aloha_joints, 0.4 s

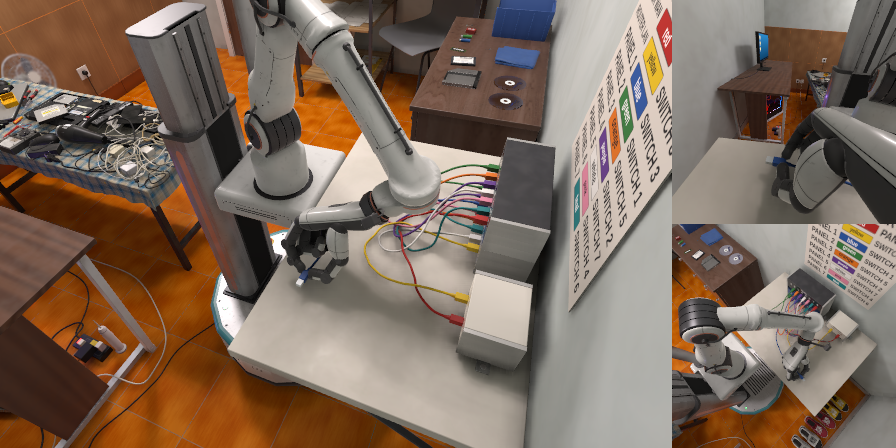R joints 27 14 117 -69 108 154, 291 -327 38, -18 -49 -85, -97 22 8, 0, tips 25 52 154, 26 82 156, 9 64 89, -14 60 80, -31 59 72. Torso joints 418. Base. Camera 557 -735 698, -29 62 -73, 93 37 -5
[0.477, 0.249, 2.040, -1.202, 1.877, 2.690, 0.00, 0.025, 0.052, 0.154, 0.026, 0.082, 0.156, 0.009, 0.064, 0.089, -0.014, 0.060, 0.080, -0.031, 0.059, 0.072, 0.418, 0.000, 0.000, 0.000]

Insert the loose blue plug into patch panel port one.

[0.330, 0.074, 2.166, -1.254, 1.886, 2.609, 0.00, 0.027, 0.065, 0.148, 0.028, 0.070, 0.150, 0.009, 0.064, 0.089, -0.014, 0.061, 0.080, -0.030, 0.059, 0.073, 0.418, 0.000, 0.000, 0.000]
